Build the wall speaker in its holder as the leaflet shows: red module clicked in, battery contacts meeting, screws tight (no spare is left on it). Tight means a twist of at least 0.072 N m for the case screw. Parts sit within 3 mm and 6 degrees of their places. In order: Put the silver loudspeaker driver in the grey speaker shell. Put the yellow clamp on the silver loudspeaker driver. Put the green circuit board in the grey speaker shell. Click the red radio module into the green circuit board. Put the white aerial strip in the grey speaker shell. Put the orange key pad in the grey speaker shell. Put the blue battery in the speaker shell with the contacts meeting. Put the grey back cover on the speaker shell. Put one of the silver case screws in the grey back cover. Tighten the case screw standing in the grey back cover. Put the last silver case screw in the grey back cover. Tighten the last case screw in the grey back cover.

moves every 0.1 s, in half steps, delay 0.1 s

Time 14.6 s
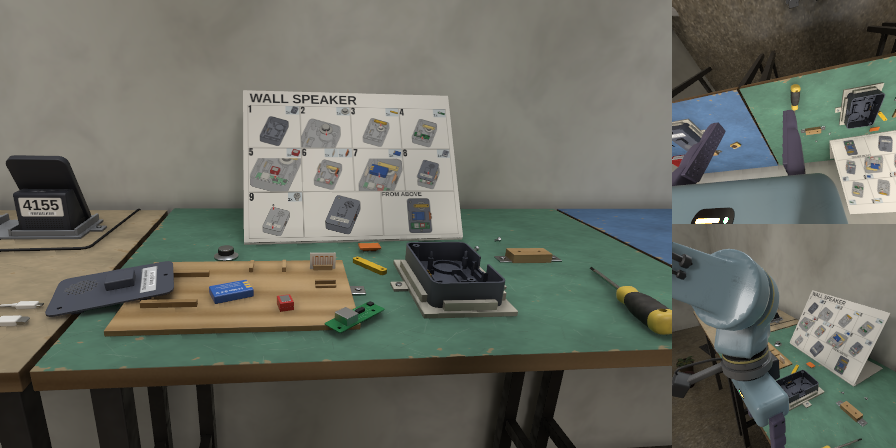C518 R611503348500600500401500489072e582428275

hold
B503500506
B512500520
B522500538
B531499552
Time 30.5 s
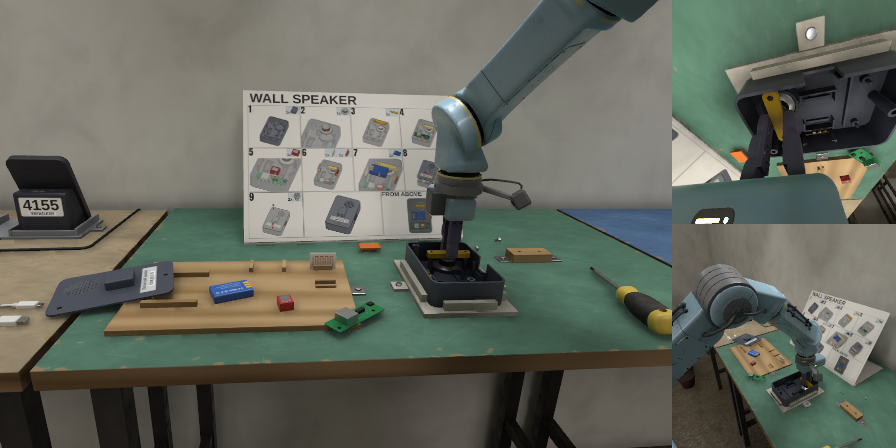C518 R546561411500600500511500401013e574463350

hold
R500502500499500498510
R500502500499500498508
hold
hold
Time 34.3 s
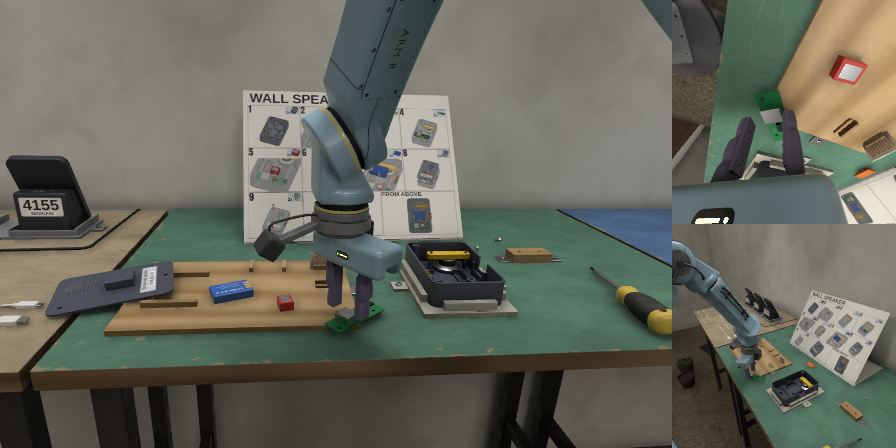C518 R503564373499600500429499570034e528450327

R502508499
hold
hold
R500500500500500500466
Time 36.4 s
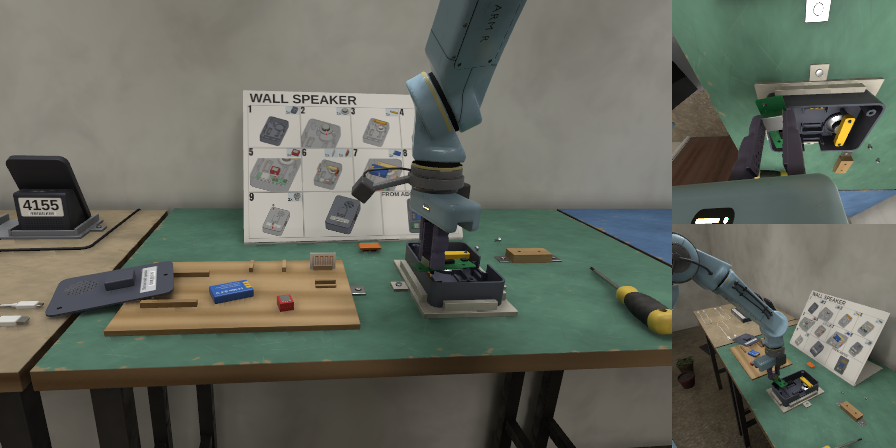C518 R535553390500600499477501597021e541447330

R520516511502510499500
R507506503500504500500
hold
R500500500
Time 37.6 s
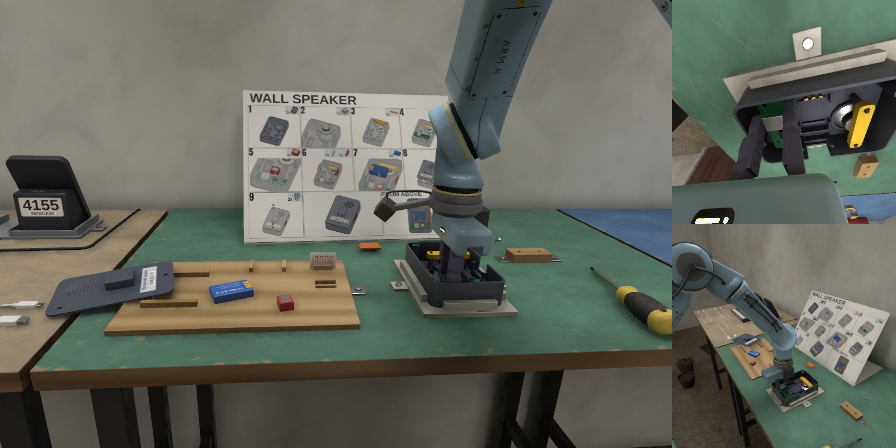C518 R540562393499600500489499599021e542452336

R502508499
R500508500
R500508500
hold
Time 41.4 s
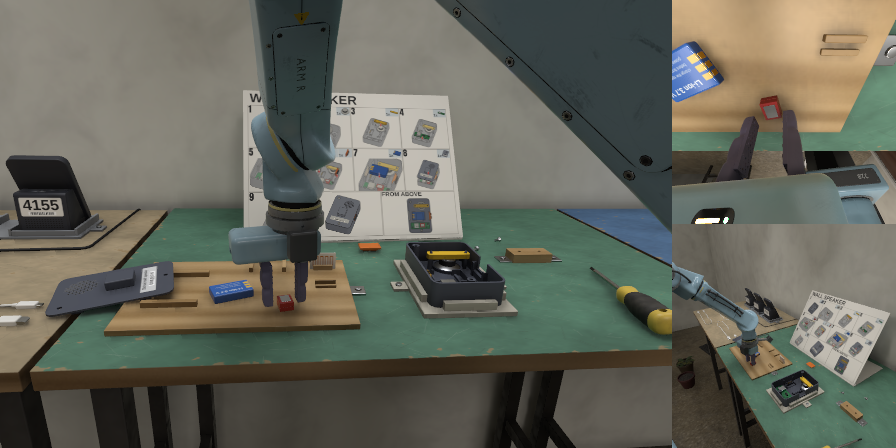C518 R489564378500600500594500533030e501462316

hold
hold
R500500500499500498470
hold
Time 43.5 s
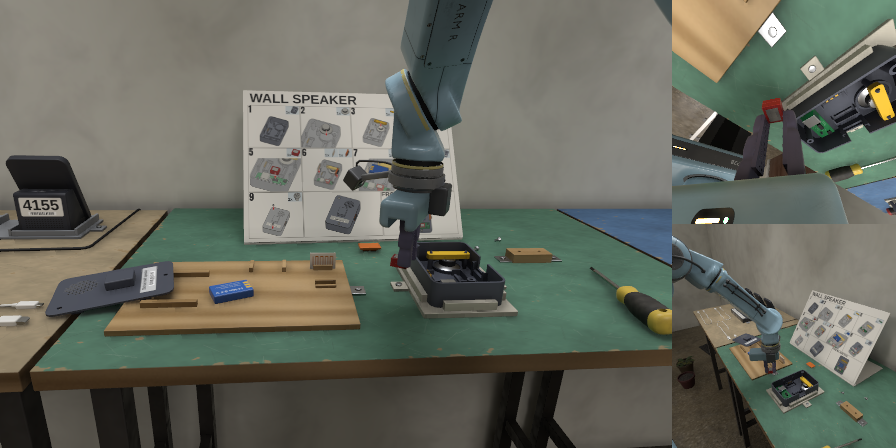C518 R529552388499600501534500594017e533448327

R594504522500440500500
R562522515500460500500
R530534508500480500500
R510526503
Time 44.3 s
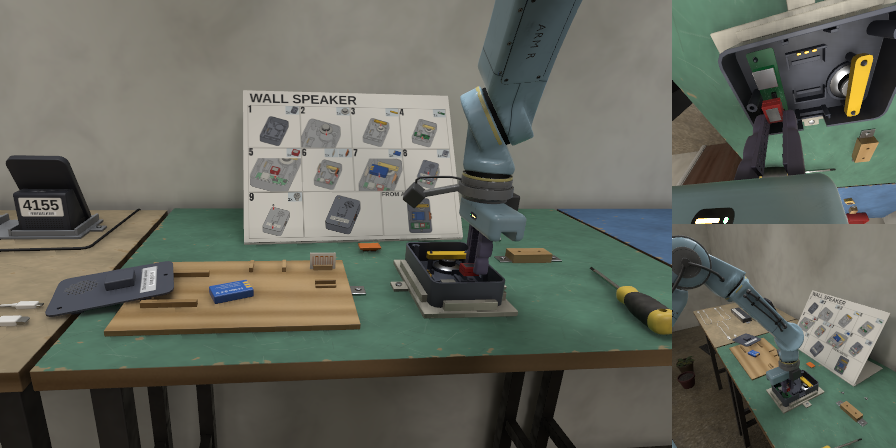C518 R550557394498600501489499599017e548449335

R500504500
R500508500
R500512500
R500512500
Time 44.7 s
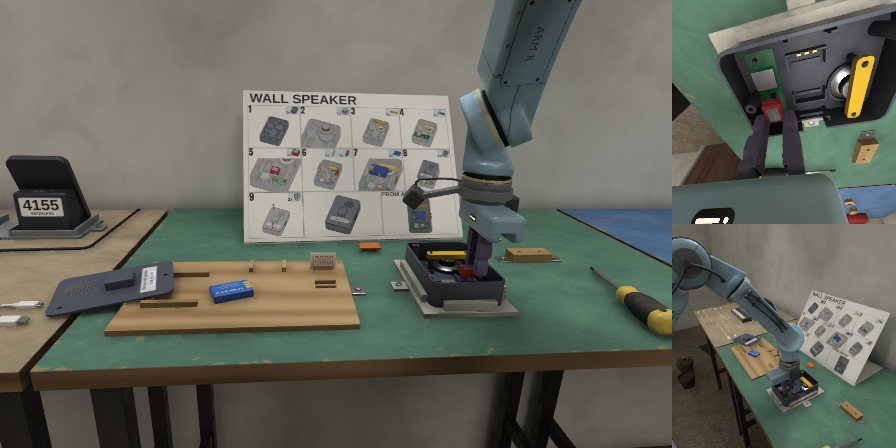C518 R550558394498600501489499599017e548450335

R500512500
R500510500
R500510500
R500510500
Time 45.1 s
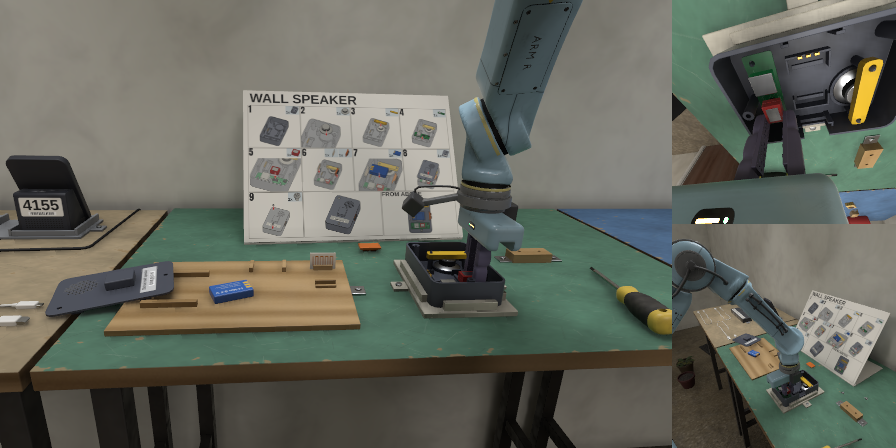C518 R550560394498600501489499599017e547451337

R500508500
R499508498
R500500500
hold
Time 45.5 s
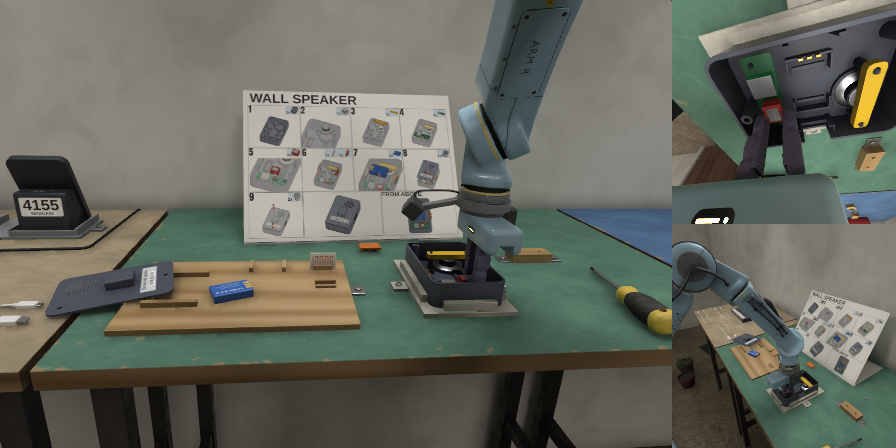C518 R550561394498600501489499599017e547451338

hold
hold
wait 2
R500490500
R500482500
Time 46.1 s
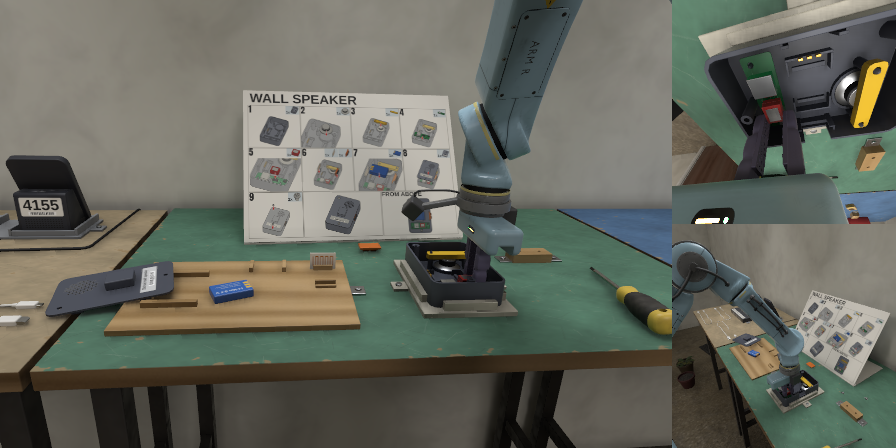C518 R550561394498600501489499599017e547451338

R500478500
R500480500
hold
R500496500
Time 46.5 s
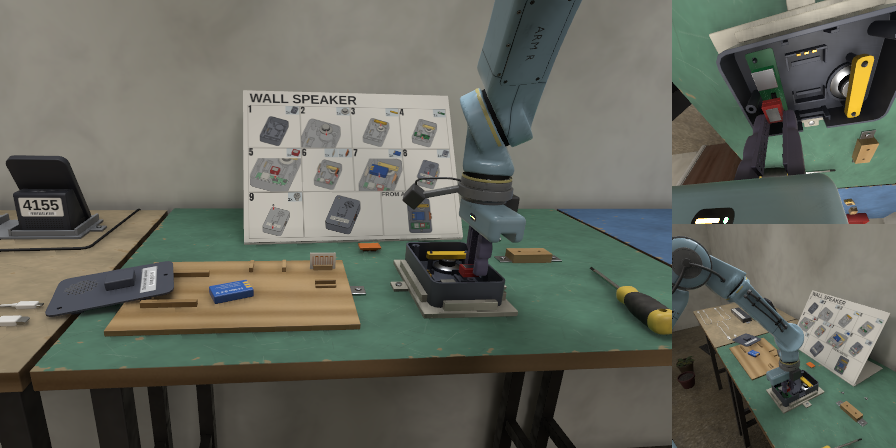C518 R550557394498600501489499599017e547449335

hold
hold
hold
R500506500
R502510499
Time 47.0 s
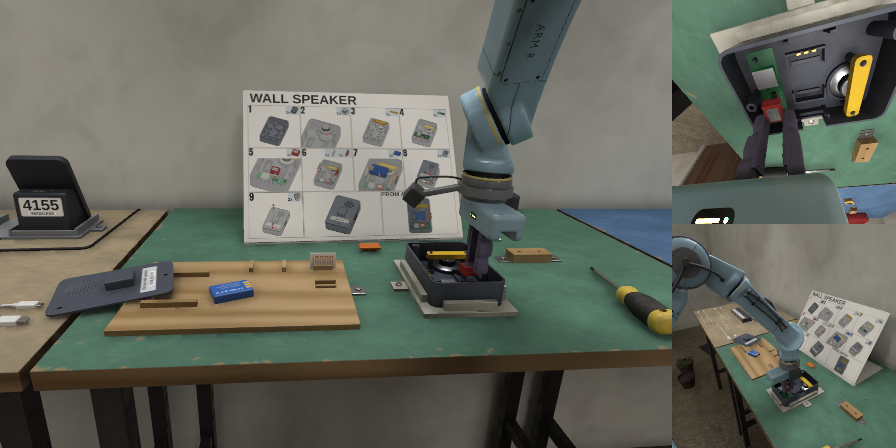C518 R550557394498600501489499599017e547449335

R502512499
R500510500
R500512500
R500510500
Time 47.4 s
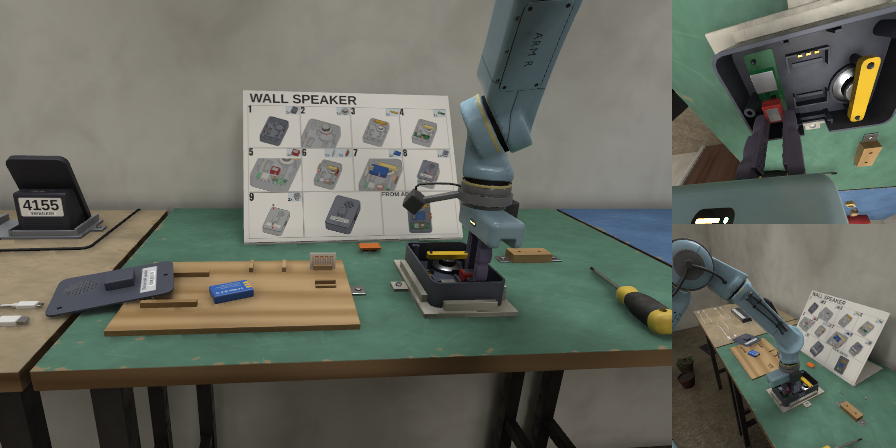C518 R550559394498600501489499599017e547450336

R500510500
R499510498
R499508498
R500508500
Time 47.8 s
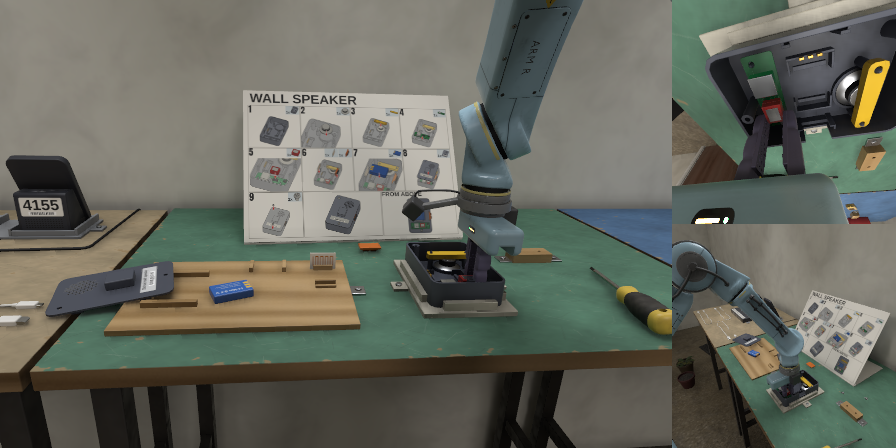C518 R550562393498600501489499599017e547451337

hold
R500504500
hold
hold
R500510500
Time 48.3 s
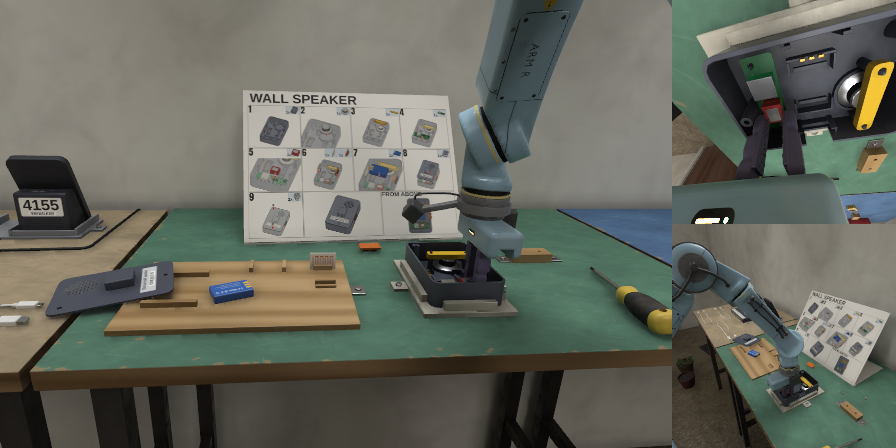C518 R550562394498600501489499599017e547452338

R500518500
R500524500
R500526500
R500526500502500499500
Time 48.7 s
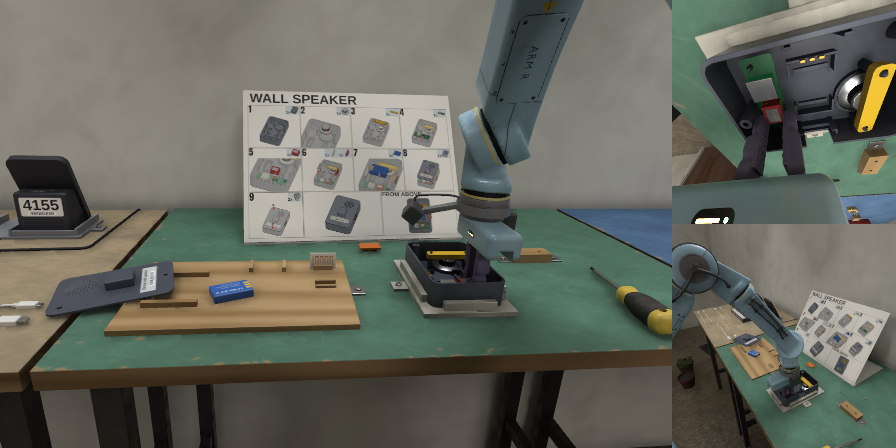C518 R550563394498600500489499599017e547452339

R500524500
R500516500
R500508500
R502502499
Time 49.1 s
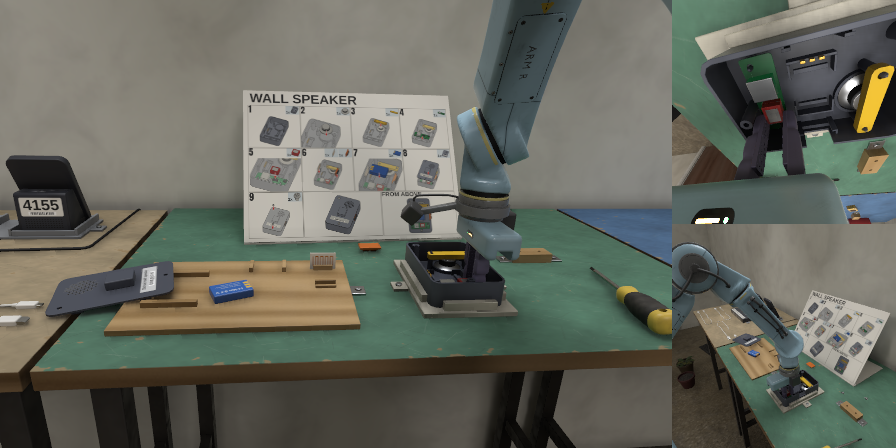C518 R550563394499600501489499599017e547452338

R502498499
hold
hold
hold
R500500500500500500510
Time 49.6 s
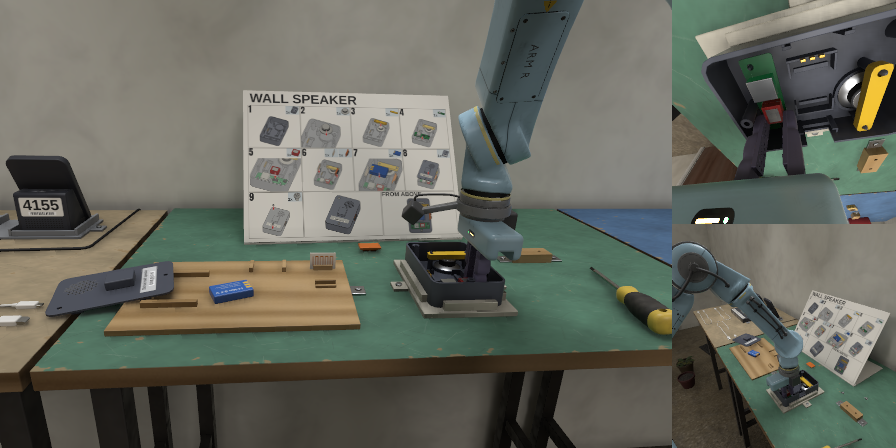C518 R550563393498600501489498599017e547452338

R500500500500500500506
hold
hold
R500500503
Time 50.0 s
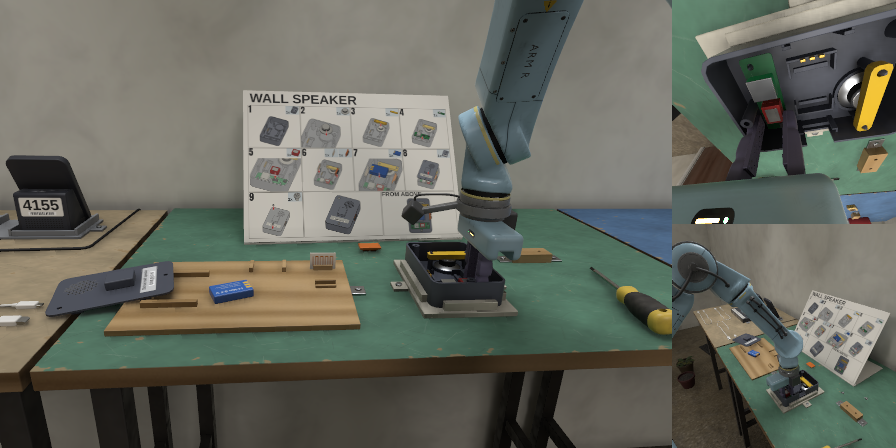C518 R550563393498600501489498599023e547452338

R499498506
R501484504
R498460501
R479446505500484500529
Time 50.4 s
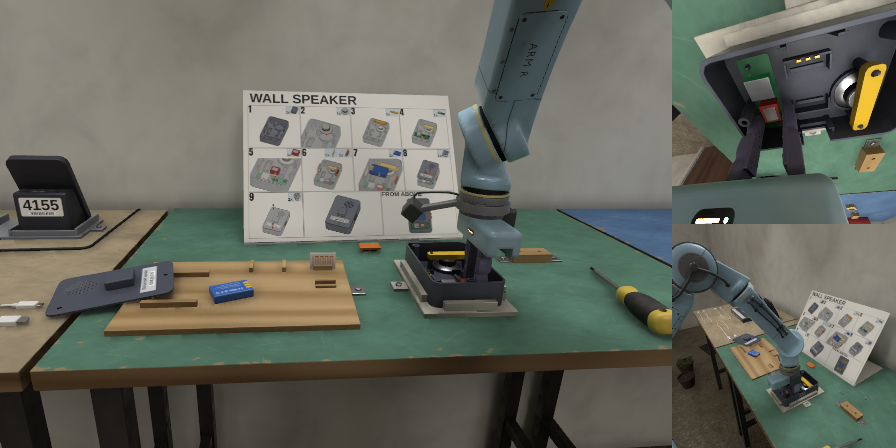C518 R550561394498600501489499599023e547451337

R444450515500456500500
R414468524499434498500
R399486527500422497500
R395500527500418497500
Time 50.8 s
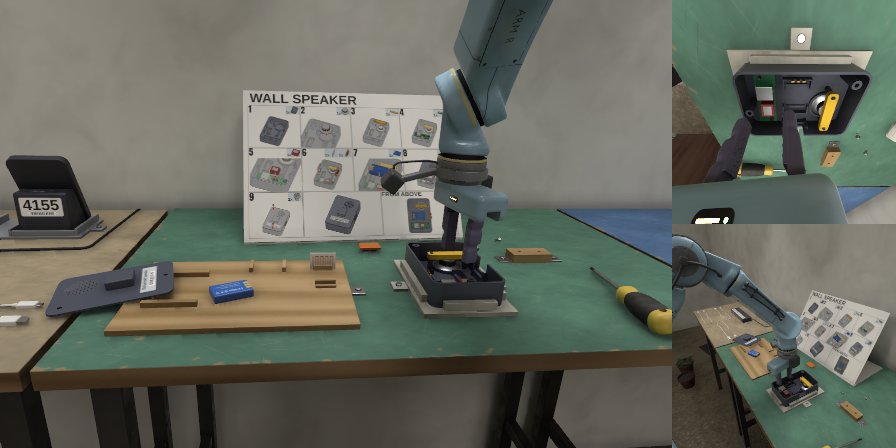C518 R539551397498600501461499592045e545449334

R390504528499416498500
R391504530500418500500
R391504530500418500500
R392504527500418500500
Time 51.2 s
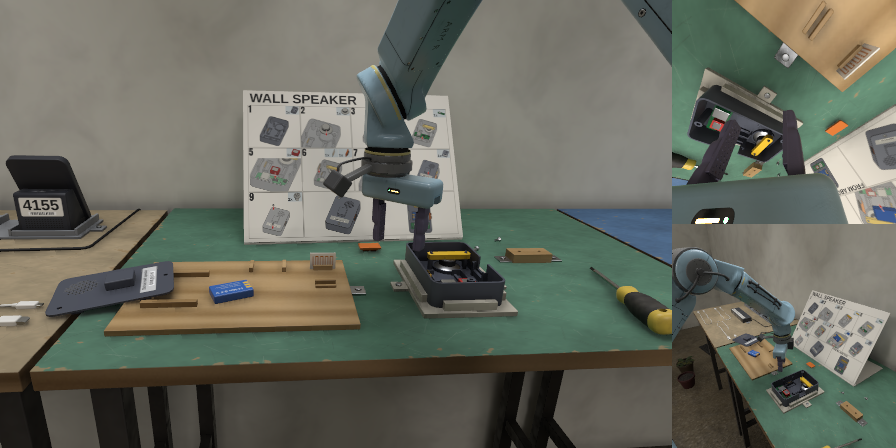C518 R515551403500600500414499551052e538455338

R396508526500420500500
R417514521502436499500
R446526513500460500500
R476526507500480500500
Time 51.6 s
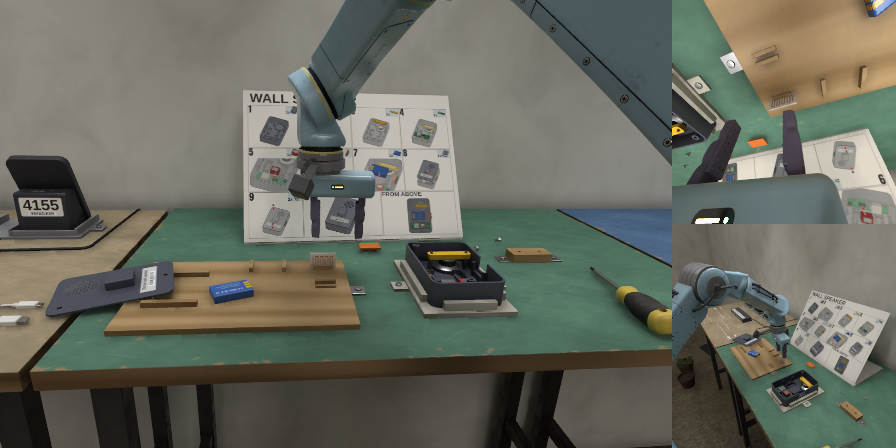C518 R494553408500600500400500496052e530465345

hold
R499502498
hold
hold
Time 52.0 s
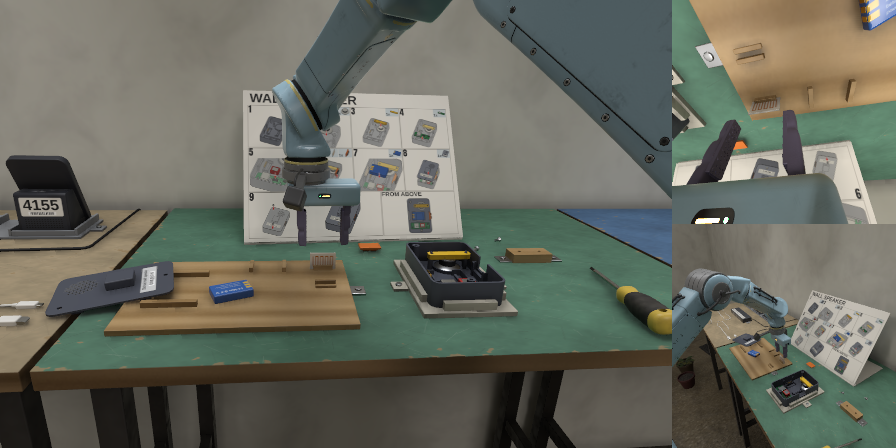C518 R491556408500600500401500487052e529468346

R502512503501502502500
R505522504501506502500
R505522504
R504516502
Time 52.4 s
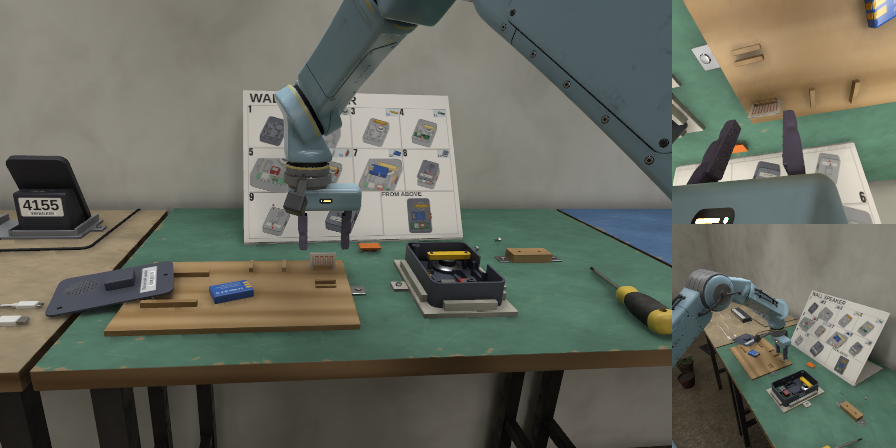C518 R491559409500600501401500489052e529469347

R503510500
R503506500
R502504499
hold
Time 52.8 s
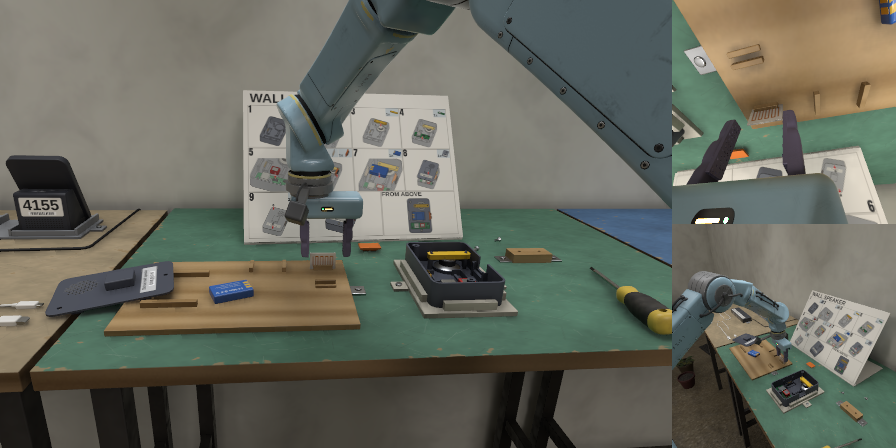C518 R492561409500600501401500490052e529470348

R500500500
R500500500502500499460
R500500500502500499460
R500500500500500500460
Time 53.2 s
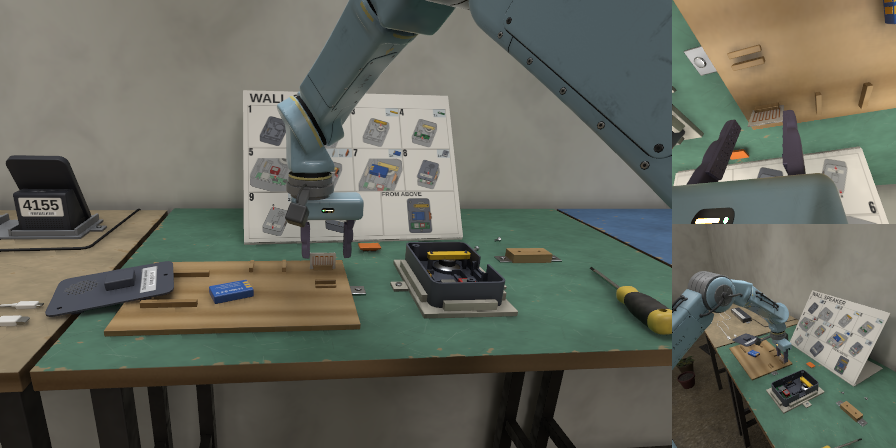C518 R492562409500600501400500490049e529470348

R500500500500500500460
R500500500500500500490
R498500501500500500490
R500500500500500500490
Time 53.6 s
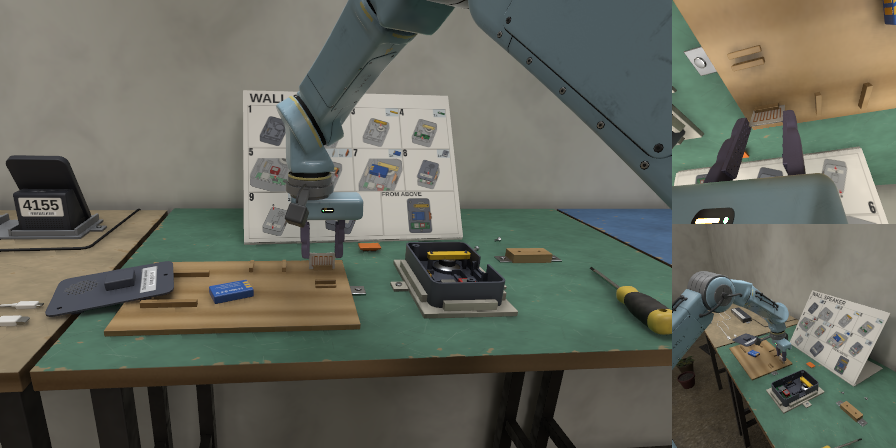C518 R492562409500600501400500490039e528470348

R500500500
hold
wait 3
R503470500500504500500
R512442499500512500500
